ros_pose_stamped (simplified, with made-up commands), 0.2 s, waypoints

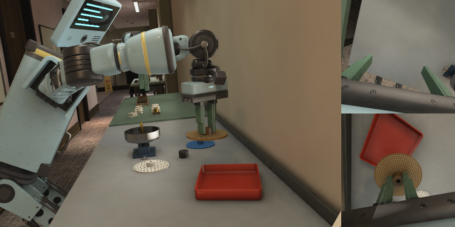R 455 -673 143, -2 1 -100, -96 -28 2, 22. L 432 15 204, 0 0 -100, 0 -100 0, 110. Base. Camera 165 -1435 333, 25 95 -17, 96 -27 -9
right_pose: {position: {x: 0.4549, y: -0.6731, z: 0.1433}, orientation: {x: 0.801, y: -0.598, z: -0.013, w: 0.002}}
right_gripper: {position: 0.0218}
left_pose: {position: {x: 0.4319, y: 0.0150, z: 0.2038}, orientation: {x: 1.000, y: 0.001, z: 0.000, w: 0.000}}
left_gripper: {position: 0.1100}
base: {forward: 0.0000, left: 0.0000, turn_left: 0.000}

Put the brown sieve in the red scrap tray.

right_pose: {position: {x: 0.4659, y: -0.7083, z: 0.1084}, orientation: {x: 0.801, y: -0.598, z: -0.008, w: 0.005}}
right_gripper: {position: 0.0007}
left_pose: {position: {x: 0.4322, y: 0.0149, z: 0.2037}, orientation: {x: 1.000, y: 0.001, z: 0.000, w: 0.000}}
base: {forward: 0.0001, left: -0.0001, turn_left: 0.000}
